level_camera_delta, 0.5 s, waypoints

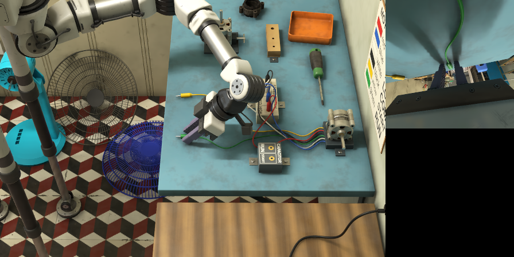R -57 1222 1078, -65 76 5, -7 1 -100, 22. Camera 1238, -3 74 67, 100 4 0

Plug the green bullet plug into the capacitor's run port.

R499503499500500498480
